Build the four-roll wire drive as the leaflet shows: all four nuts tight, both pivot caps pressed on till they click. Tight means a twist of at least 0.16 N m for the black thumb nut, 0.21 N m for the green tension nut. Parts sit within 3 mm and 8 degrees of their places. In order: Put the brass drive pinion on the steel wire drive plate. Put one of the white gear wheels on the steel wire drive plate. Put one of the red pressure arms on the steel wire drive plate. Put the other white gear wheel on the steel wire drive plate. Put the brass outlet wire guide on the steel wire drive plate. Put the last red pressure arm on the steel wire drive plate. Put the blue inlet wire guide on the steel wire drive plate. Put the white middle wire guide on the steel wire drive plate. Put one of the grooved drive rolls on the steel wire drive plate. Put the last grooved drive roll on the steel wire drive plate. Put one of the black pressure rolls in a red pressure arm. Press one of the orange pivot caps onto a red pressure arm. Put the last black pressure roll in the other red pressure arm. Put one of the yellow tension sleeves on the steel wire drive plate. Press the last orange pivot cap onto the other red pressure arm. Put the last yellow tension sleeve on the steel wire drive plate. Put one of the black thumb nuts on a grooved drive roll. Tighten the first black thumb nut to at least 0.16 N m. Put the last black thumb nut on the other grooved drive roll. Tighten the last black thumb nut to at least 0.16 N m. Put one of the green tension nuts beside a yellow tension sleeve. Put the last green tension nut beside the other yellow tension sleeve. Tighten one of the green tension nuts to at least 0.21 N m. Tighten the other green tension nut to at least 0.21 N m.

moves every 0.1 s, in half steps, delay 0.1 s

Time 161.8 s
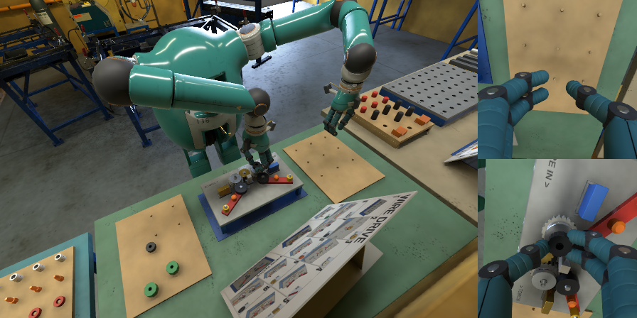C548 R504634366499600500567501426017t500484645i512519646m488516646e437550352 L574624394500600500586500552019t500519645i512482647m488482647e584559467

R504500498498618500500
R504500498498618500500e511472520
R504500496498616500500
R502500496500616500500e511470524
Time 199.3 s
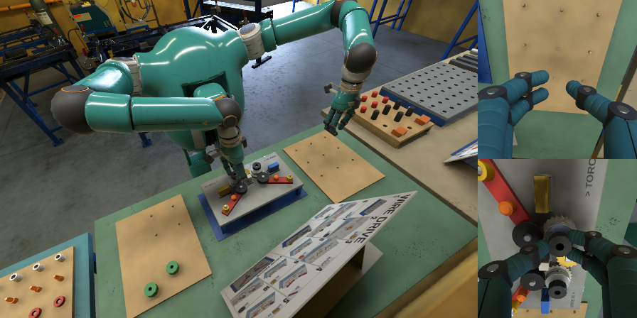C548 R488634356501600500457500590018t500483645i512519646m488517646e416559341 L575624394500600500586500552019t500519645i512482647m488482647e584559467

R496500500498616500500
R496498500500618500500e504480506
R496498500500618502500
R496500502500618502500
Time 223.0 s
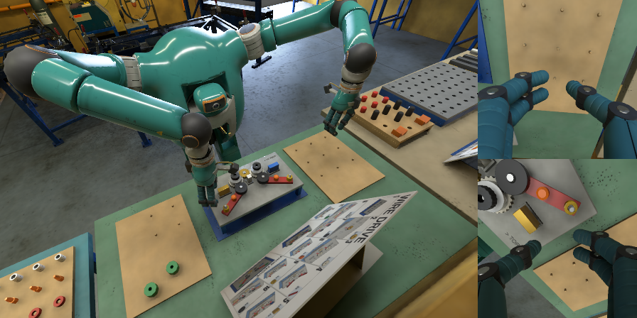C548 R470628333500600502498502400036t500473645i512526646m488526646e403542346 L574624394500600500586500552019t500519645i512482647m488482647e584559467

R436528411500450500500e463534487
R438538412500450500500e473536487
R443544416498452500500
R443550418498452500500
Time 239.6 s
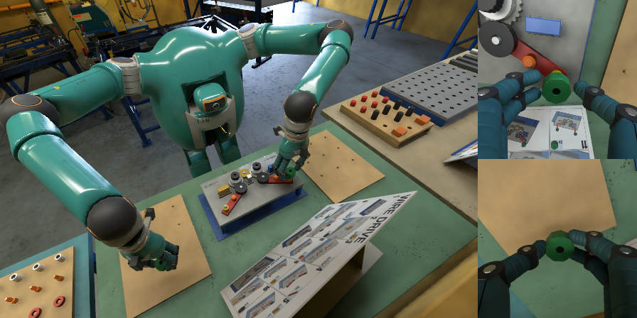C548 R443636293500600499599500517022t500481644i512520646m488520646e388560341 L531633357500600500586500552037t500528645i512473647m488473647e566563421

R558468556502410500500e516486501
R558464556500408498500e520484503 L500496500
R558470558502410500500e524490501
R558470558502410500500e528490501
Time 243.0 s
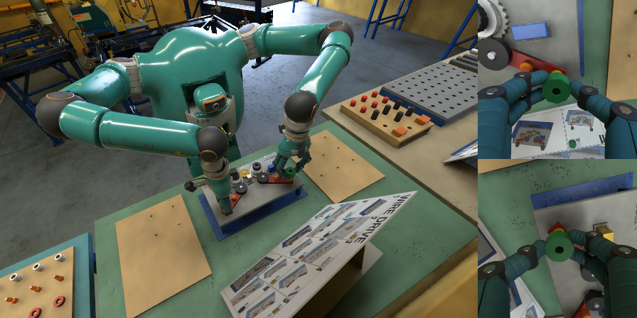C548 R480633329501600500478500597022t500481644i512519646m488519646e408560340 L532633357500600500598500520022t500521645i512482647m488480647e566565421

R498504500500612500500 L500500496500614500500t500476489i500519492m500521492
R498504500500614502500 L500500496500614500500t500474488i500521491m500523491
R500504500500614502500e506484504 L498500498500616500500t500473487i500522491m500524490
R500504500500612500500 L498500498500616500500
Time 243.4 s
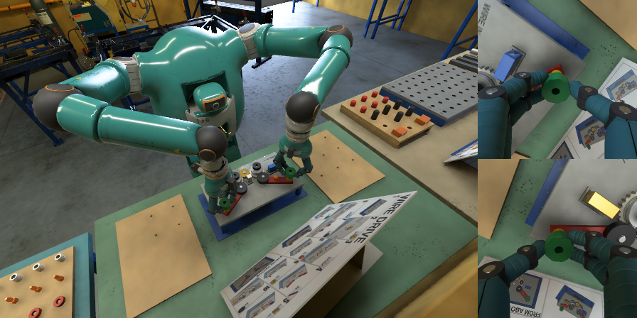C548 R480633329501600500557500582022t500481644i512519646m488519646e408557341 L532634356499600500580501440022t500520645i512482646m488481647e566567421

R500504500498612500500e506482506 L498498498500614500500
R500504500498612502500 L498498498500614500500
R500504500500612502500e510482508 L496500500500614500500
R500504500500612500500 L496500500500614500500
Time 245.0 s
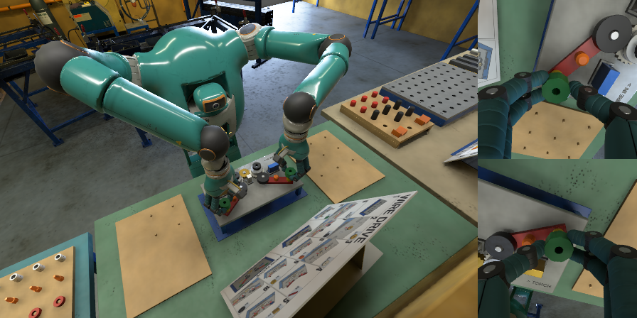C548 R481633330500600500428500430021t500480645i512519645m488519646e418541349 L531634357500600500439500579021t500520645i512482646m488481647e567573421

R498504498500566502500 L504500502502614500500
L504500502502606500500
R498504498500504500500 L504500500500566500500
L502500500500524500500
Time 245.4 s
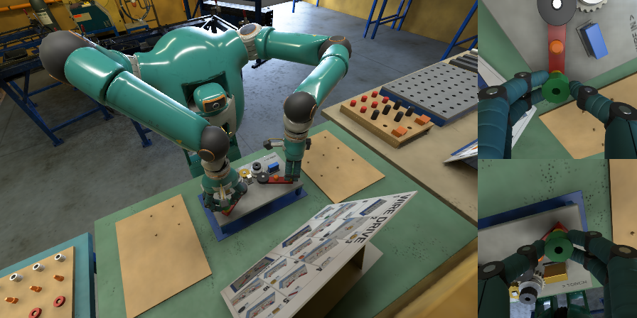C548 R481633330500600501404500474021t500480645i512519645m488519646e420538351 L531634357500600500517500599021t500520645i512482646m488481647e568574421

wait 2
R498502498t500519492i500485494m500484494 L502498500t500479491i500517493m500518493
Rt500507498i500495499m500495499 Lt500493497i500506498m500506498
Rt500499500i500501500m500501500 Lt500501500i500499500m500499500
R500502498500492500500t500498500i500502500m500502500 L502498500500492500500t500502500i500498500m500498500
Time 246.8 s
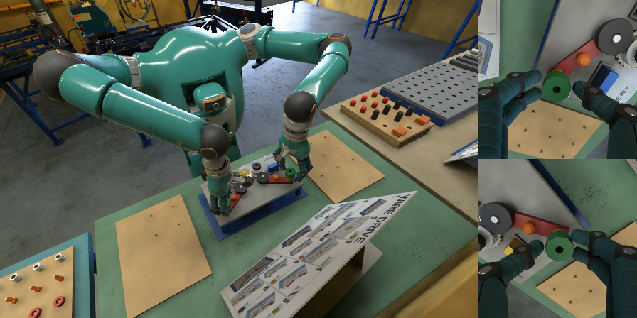C548 R481633330499600500491500400031t500476645i512523646m488524646e415544346 L531633357500600500419500559035t500526645i512474647m488474647e567572421

R498496498500384498500t500499500i500501500 L500496498500382500500
R500500500500384500500m500501500 L498498498500384500500
R498504500502384502500i500501501e494522490 L500504498500384500500
R500500498502384500500 L502502498500384500500
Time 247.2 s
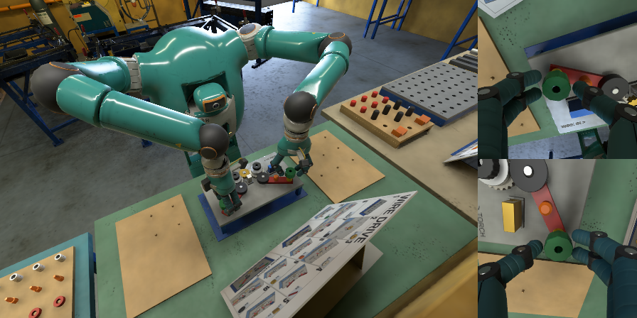C548 R481633330500600499570500429033t500474645i512524646m488525646e412549344 L531633357500600500403500477035t500526645i512474647m488474647e567572421

R500500498502384498500t500499500e492516492 L502500500500384500500e498486500
R498502498500384500500 L500500500500384500500
R500500498500382500500 L500498500500382500500
R502502500500382500500e496516494 L502500500500382500500
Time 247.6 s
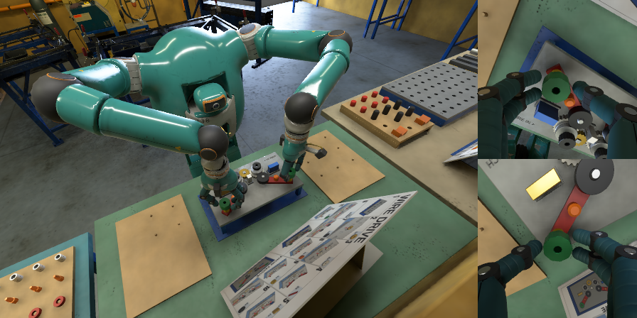C548 R480633330500600499600500508035t500474645i512525647m488525646e410553342 L531634356500600500455500411035t500526645i512474647m488474647e567569421

R502500498502384500500 L504500500500384498500
R502498498500384500500e496514496 L502500500500384498500
R500500500500382500500 L500500500500382500500
R502500500502384500500e496514496 L500500500500384500500
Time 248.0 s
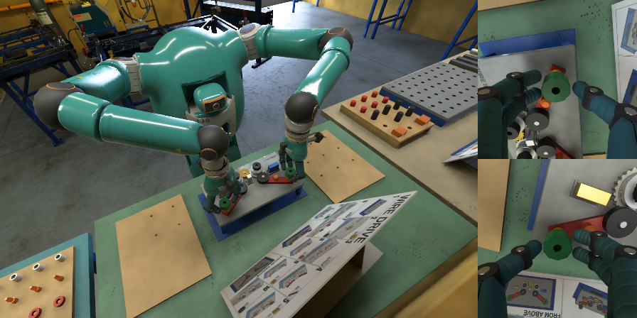C548 R481633329500600499558500581035t500473645i512525647m488525646e409557341 L532634356500600500539500408035t500526645i512474647m488474647e567568421

R502502500502384500500 L502502502500384500500
R502502500500384498500e498512496 L502500502500384500500
R502500500500382498500 L500500502500382500500
R502498502500382500500 L500500502500382500500
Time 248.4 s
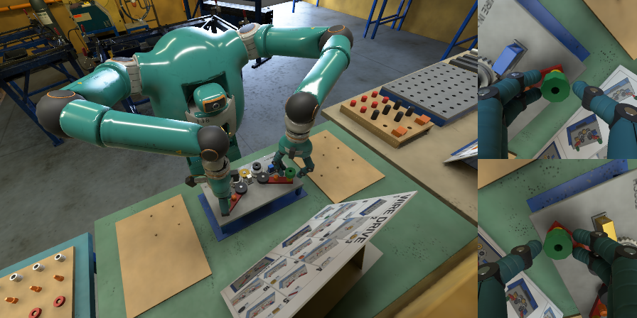C548 R481633329501600500476500597035t500473645i512525647m488525646e408560340 L532634356500600500596500470035t500526645i512474647m488474647e567567421

R500502502500384500500e502512498 L500500502500384500500e498486500
R500502500500392500500 L500500502500392500500
R500500500500432500500 L498500500500432500500
R500500502500474500500 L500502500500474500500
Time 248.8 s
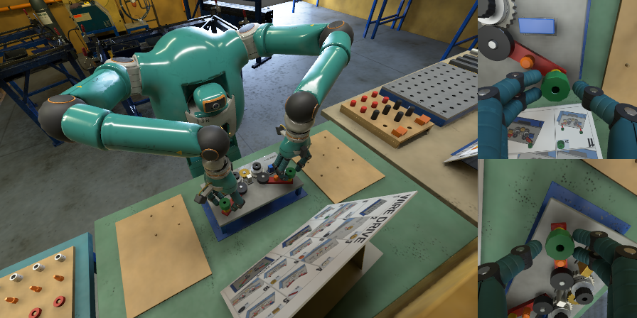C548 R481633330500600500411500546035t500473645i512525647m488525646e408562339 L532633357500600500585500552035t500526645i512474647m488474647e566564421

hold
hold
Rt500503501i500495500m500497501 Lt500496500i500505499m500505499
Rt500504501i500494500m500496501 Lm500506499
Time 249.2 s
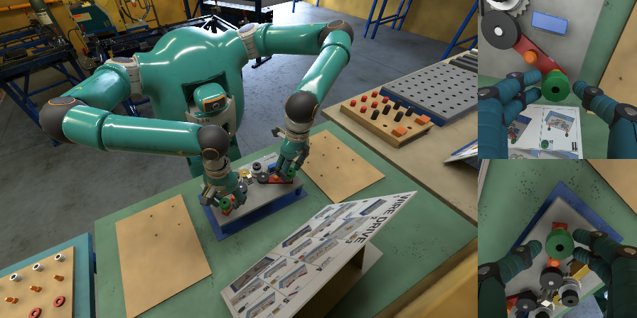C548 R481633330500600500406500535035t500473645i512525647m488525646e408563339 L532634357500600500579500562035t500526645i512474647m488474647e566564421

Rt500505500i500494500m500496500 Lt500496500i500505500
Rt500506500i500500499m500494500 Lt500496500i500504500m500505500
Rt500506500m500494500 L500500500t500496500i500504500m500504500
Rt500501499i500497499m500499499 Lt500496499i500503499m500503499
Rt500510496i500488497m500492497 Lt500486494i500511496m500511496
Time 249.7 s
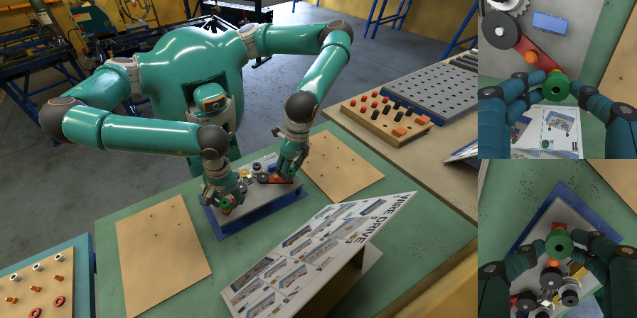C548 R481633330500600500407500536026t500479646i512523647m488521648e408563339 L532634357500600500579500561025t500521646i512479647m488480647e566564421

Rt500519492i500481495m500485494 Lt500476489i500519493m500518493
R502500498500508500500t500520491i500482494m500484494 L500500500500508500500t500474487i500521492m500521492
R500500498500548500500i500482494 L500498500500548500500t500474488i500521492m500521492
R498500496500592500500t500520491i500481493m500484494e502486504 L500498498500592500500i500521492
R496500496500612500500t500522490i500479493m500483494 L500500498500612500500
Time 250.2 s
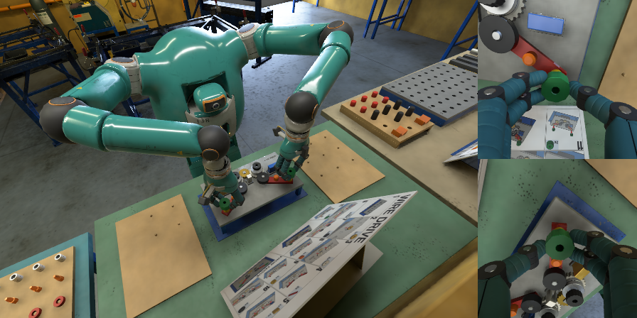C548 R481633330500600500409500541022t500481645i512521647m488519646e408563339 L532634357500600500583500556021t500519644i512481646m488481646e566564421

R496500496500616502500t500523489i500478492m500481493 L500500498500616500500
R496500498500616502500t500526487i500476491m500479492e502486502 L500500498500616500500
R496500498498618502500 L498500500500618500500
R496500500498618500500e502482504 L498498500500618500500
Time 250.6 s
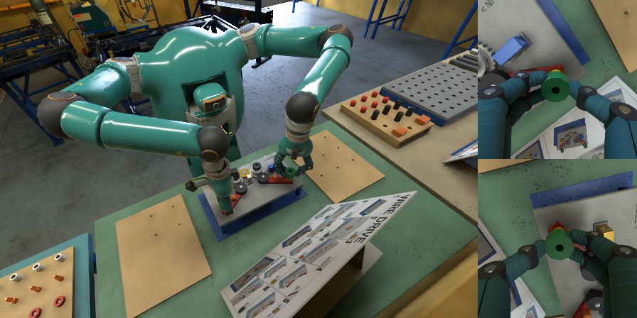C548 R481633329500600500479500598022t500481645i512521647m488518646e409560340 L532634356500600500595500467021t500519645i512481646m488481646e567567421

R496500500500616500500 L498498500500616500500
R496500502500616500500 L498500500500616500500
R496500502500616502500e504482506 L498500500500618500500
R498500502500616502500 L498498500500616500500
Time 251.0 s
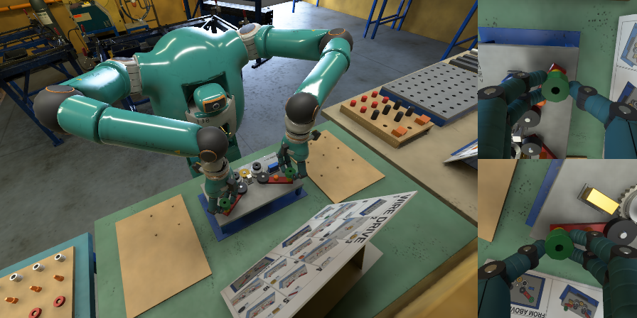C548 R480633329501600500552500585022t500481645i512521647m488518646e409557341 L532634356499600500546500411021t500519645i512481646m488481646e567569421

R498500504498616502500 L498498500500616500500e498500500
R498500504498618500500 L498500502500618500500
R500500504500616500500e506480508 L498500502500616500500
R500500504500616500500 L498500502500616500500
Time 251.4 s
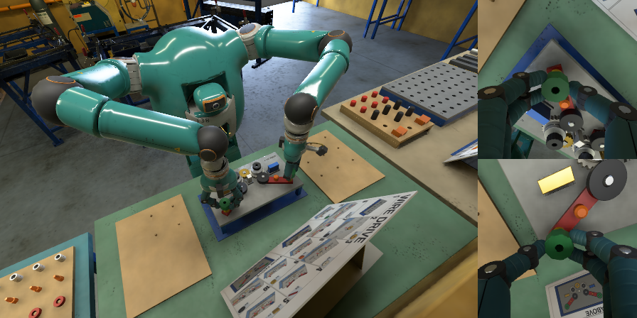C548 R480633329500600499600500505022t500481645i512521647m488518646e410553342 L531634356500600501452500412021t500519645i512481646m488481646e566570420

R502500504500616502500e512478510 L500500502500618500500
R502500502500618502500 L500500502500618500500
R504500502498618500500 L500500502500616500500
R504500502498616500500e512478512 L500500502500616502500
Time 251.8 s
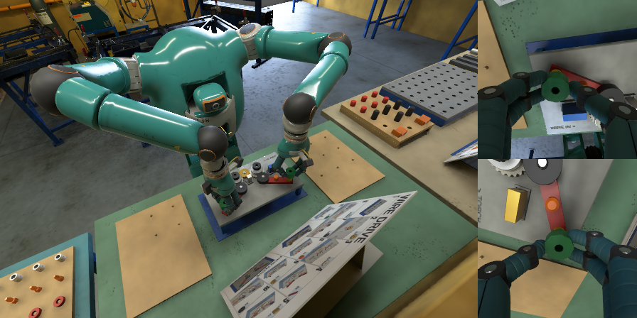C548 R480633330500600500568500427022t500481645i512521646m488518646e412549344 L531634356501600500402501480021t500519645i512481646m488481646e567572420

R504500500500616500500 L502500502500618502500
R504500498500618500500e517478513 L502500502500618500500
R504500498498616500500 L502500500500616500500
R504500496498616500500 L502500500500618500500
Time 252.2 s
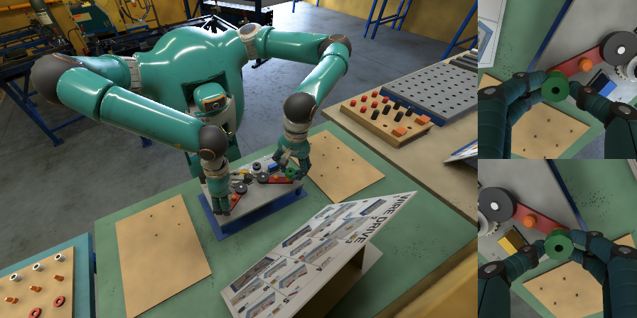C548 R480633330500600500488500401022t500481645i512520646m488518646e414544346 L531634357500600500422501562021t500519645i512481646m488481646e567573421

R504500496500616500500e521478515 L502500500500616500500
R502500494500618500500 L502500500502616500500
R502500494498610500500 L502500500502610500500
R502500494498568500500 L500500498500570500500
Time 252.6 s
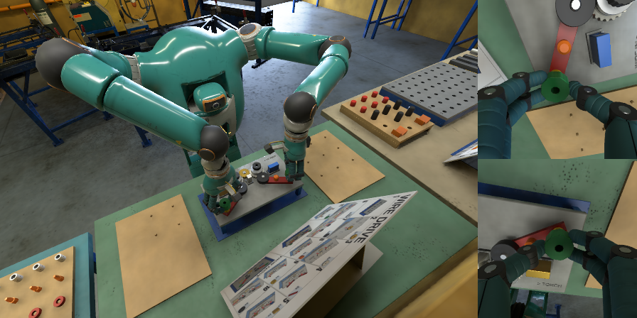C548 R481633330500600501417500445022t500481645i512520646m488518646e418539350 L531634357500600500497500600021t500519645i512481646m488481646e568574421

R500500494500526500500 L500498500500526500500
hold
hold
R500498494t500521491i500482494m500485494 Lt500480492i500516494m500517494
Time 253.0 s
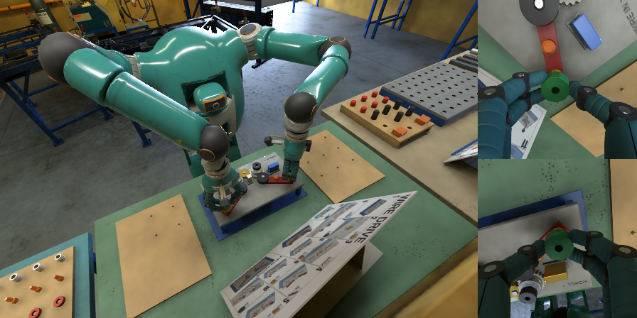C548 R481633330500600501404500473022t500481645i512520646m488518646e420538351 L532634357500600500528500596021t500519645i512481646m488481646e568575421

Rt500507497i500494498m500495498 Lt500493498i500506499m500506499
Rt500499500i500501500m500501500 Lt500501500i500499500m500499500
R500498496498490500500t500498500i500502500m500502500 L500498500500492500500t500502500i500498500m500498500
R500500498500450500500t500498500i500503500m500503500e496506494 L500500500500452500500t500503499i500497499m500497499
R502502500502406500500t500497500i500504500m500503500 L498502498500408500500t500503500i500497500m500497500e498490498
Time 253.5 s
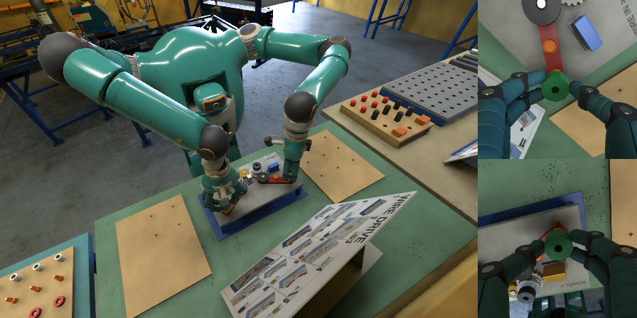C548 R481633330500600500406500467027t500478645i512522647m488521646e419538351 L531634357500600499521500598027t500522645i512478647m488478647e568574421

R500502500502386500500i500503500m500503500 L498502498500388500500t500502500i500497500m500498500
R500498502500384498500 L500498498500384500500
R498502502500384498500e483522485 L500502500500382500500t500502500m500499500
R500500500502382500500t500499500m500501500 L498502500500382500500m500499500
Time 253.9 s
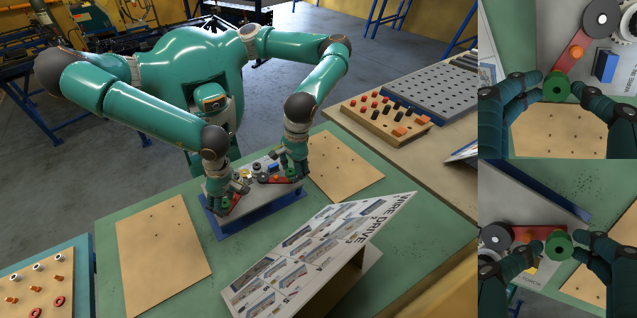C548 R481633330500600500460500408033t500475645i512525647m488524646e416543348 L531634357500600500443500582031t500524645i512475646m488476646e567573421

R500500500502382500500m500501500e488520488 L498498500500384500500m500499500
R498500500500384500500t500499500m500501500 L500498498500384500500m500499500
R498500500500384500500 L500500498500384500500
R498500500502384500500e490520490 L500502498500384500500t500501500
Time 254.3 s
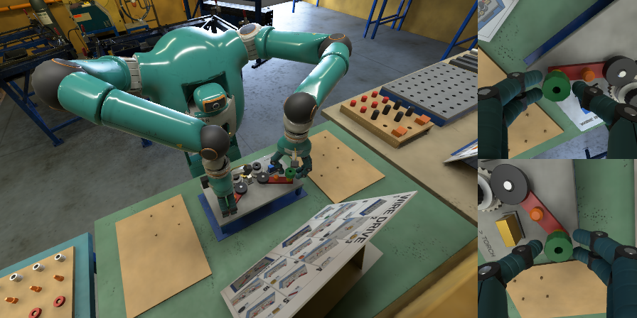C548 R481633330499600500545500411034t500474645i512525647m488525647e413547345 L531634356500600500400500509033t500526645i512475646m488475646e567572421

R500500498502384500500 L500500498500384500500
R500498498500382498500e492516492 L500498498500382500500e498488500
R500502498502384498500 L502500500500382500500
R500500498500384500500 L502500500500384498500
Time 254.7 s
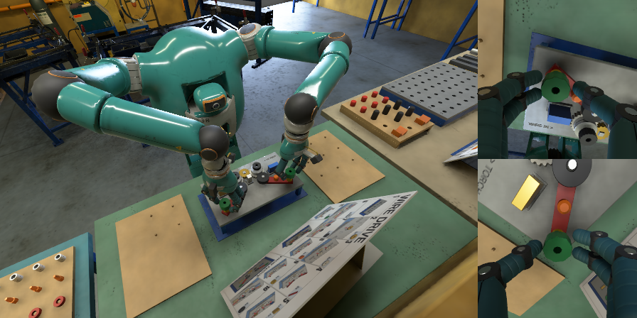C548 R480633330500600500597500477034t500474645i512525647m488525647e411551343 L531634356500600500429500429034t500526645i512475646m488475646e567571421

R500500500500384500500e496516494 L500502500500384500500
R502500500500384500500 L502500500500384500500
R502500500502384500500e496514496 L502498500500384500500
R500500498502382500500 L502500500500382500500
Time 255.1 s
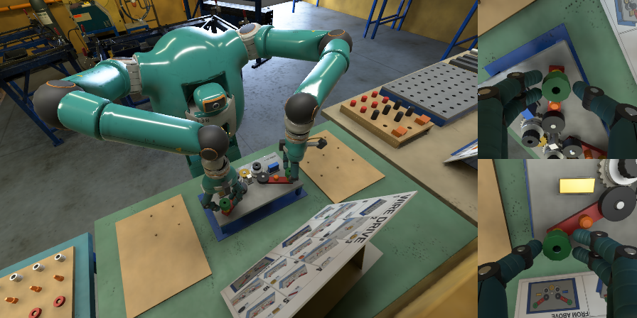C548 R481633330500600499581500559034t500474645i512525647m488525647e409555341 L531634356500600500508500400034t500527645i512475646m488475646e567570421

R502500498500382500500e496512496 L502500500500382500500
R502502500500384500500 L502500502500384500500
R502500500500384500500 L502500502500384498500e498484500
R502500500500384498500 L500500502500384500500
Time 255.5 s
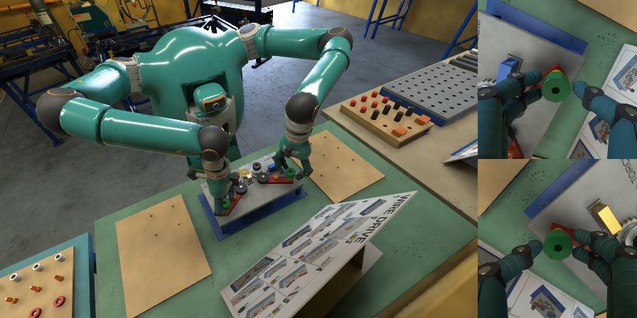C548 R481633330500600500507500600034t500474645i512525647m488525647e409559340 L532634356500600500581500442034t500527645i512475646m488475646e567568421

R500500500500382498500e498510498 L498500502500382500500
R500500502502382500500 L500500500500382500500
R502498502500384500500 L500498500500384500500
R502502502500392500500e500510496 L500502502500392500500
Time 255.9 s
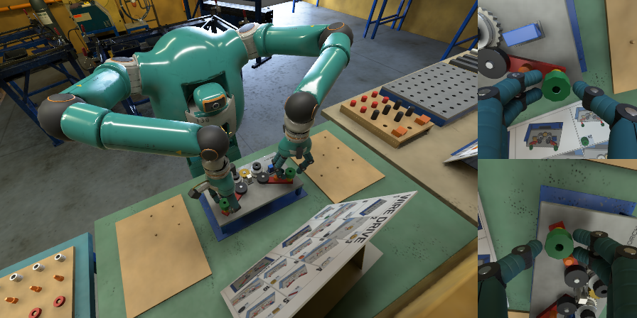C548 R481633330501600500436500577034t500474645i512525647m488525647e408562340 L532634356500600499599500514034t500527645i512475646m488475646e566565421

R502500500500432500500 L500500502500432500500
R500500500500474500500 L500500500500474500500
L500498500
hold
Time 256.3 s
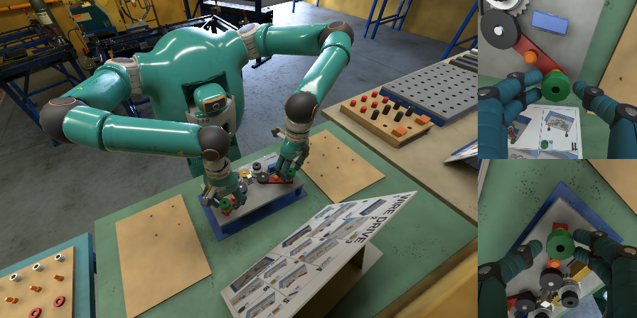C548 R481633330500600500406500534034t500474645i512525647m488525647e408563339 L532634357500600500578500562034t500527645i512475646m488475646e566564421

R500500500t500504500i500495500m500496500 Lt500497500i500504500m500504500
Rt500505500m500495500 Lt500496500m500505500
Rt500505500i500495500m500495500 Li500504500
Rt500505500i500499500m500495500 Lt500496500i500505500m500505500
Rt500501500i500498499m500499500 Lt500496501m500501500
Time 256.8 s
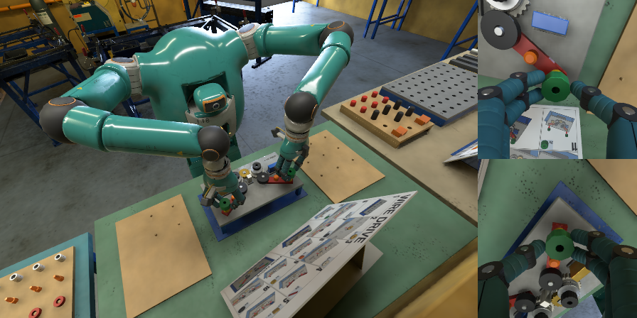C548 R481633330500600500406500534027t500478645i512523647m488522647e408563339 L532634357500600500579500562028t500523645i512478646m488478647e566564421

Rt500510496i500490497m500492497 Lt500499501i500499500
Rt500518492i500483494m500486494 Lt500491497i500507497m500508497
Rt500520491i500483494m500484494 Lt500481491i500516494m500517494
R500498500500508500500t500519492i500483494 L500500500500508500500t500474487i500523491m500523491
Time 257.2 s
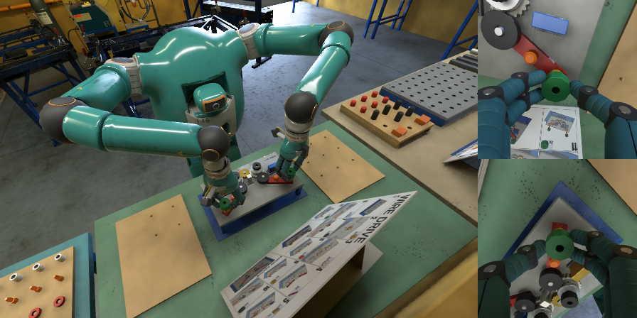C548 R481633330500600500406500534023t500481645i512521647m488519646e408563339 L532634357500600500579500562024t500520645i512480646m488480646e566564421

R498498498500548500500 L500500500500548500500
R498498496500592500500e500488504 L500500498500592500500t500475487m500522491
R498498496498614502500 L500498498500614500500
R496500498498616502500t500521490i500481493m500484494 L500498498500616500500
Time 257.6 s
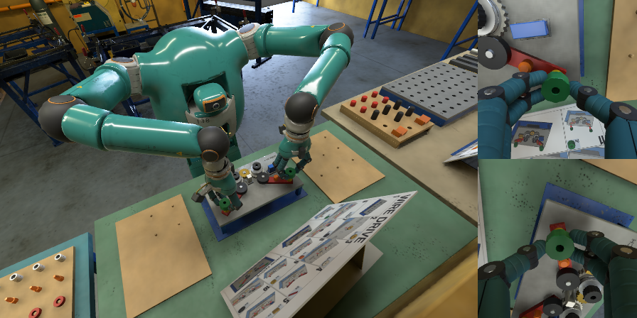C548 R481633329500600500431500572023t500481645i512521646m488519646e408562339 L532634357500600500598500521021t500519644i512481646m488481646e566565421

R496500498500616500500t500524489i500479492m500482493e500486502 L500500498500616500500
R496498498500616500500t500526487i500477491m500480492 L498498498500618500500
R496498500500618500500e502484504 L498498500500618500500
R496498500500618500500 L498500500500618500500
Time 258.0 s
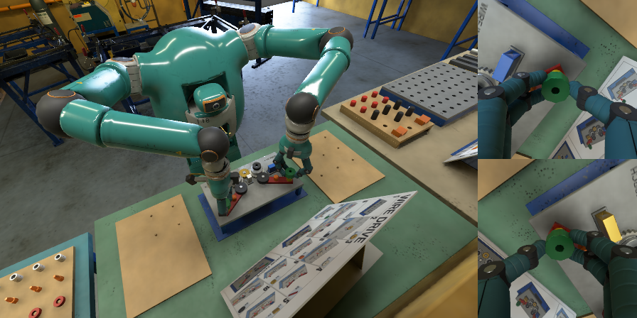C548 R481633329500600500510500599022t500481645i512521646m488519646e409560340 L532634356499600500579500438021t500519644i512481646m488481646e567568421

R496498502500616502500e504482506 L498500500500616500500
R496498502500616502500 L498498500500616500500
R498498504498616502500 L498498500500616500500e498500498
R498498504498618500500 L498500500500618500500
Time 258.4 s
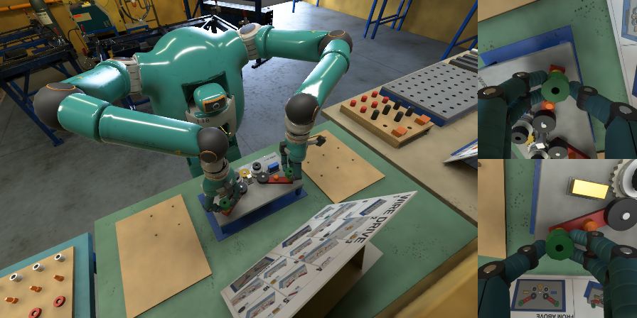C548 R480633329500600500583500556022t500481644i512521646m488518646e409556341 L531634356499600501504501400021t500519644i512481646m488481646e567570421

R500498504500618500500e506480508 L498498502500618500500
R500498504500616500500 L498498502498616500500
R502498504500616502500e510478508 L498500502498616500500
R502500504500616500500 L498498502500616500500
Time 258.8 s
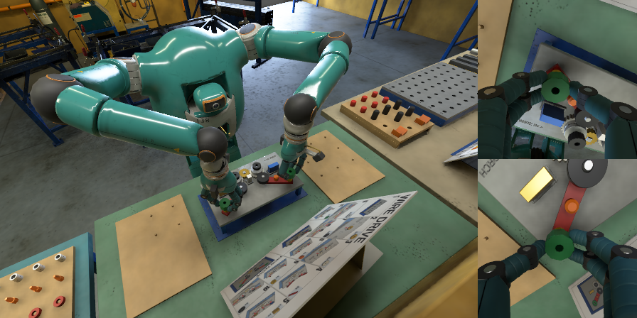C548 R480633329500600500596500473022t500481645i512521646m488518646e410553342 L531634356500600500426500433021t500519644i512481646m488481646e567571421

R504498502498618500500 L500498502500618500500
R504498502498616500500e514478511 L500500502500618500500
R504498502500616502500 L500498502500618502500
R504498500500616500500e517478513 L500498502500618502500
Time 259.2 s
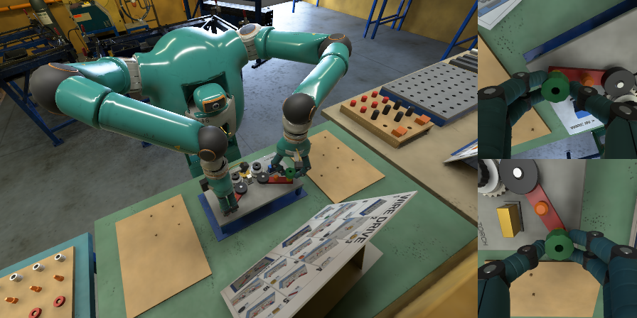C548 R480633330500600500542500409022t500481645i512521646m488518646e412548344 L531634357501600500401501513021t500519644i512481646m488481646e567572421

R504500498498618500500 L502500502500618500500
R504500498498618500500 L502500502500616500500
R504498496500618500500e519478513 L502500500502616500500
R504498496500618500500 L502498500502618500500
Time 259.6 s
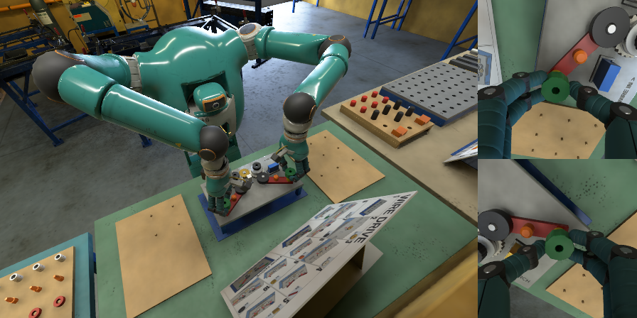C548 R480634330500600500457500410022t500481645i512521646m488518646e415544347 L531634357500600500446501584021t500519644i512481646m488481646e567573421

R502500494498616500500 L502498500500618500500
R502498494498608500500e519476517 L502500500500608500500
R500498494498570500500 L502500500500568500500
L500498500502526500500
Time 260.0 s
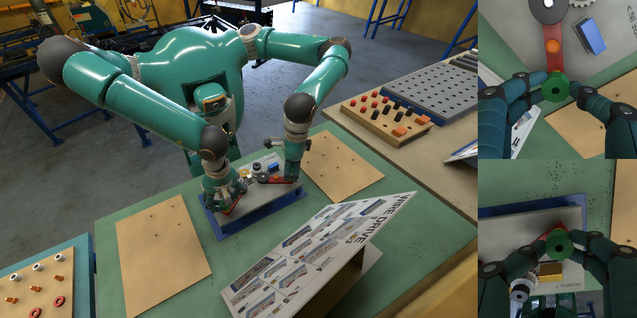C548 R481634330500600500405500468022t500481645i512521646m488518646e419539350 L531634357500600499523501597021t500519644i512481646m488481646e568575421

R500498494500504500500
hold
hold
hold
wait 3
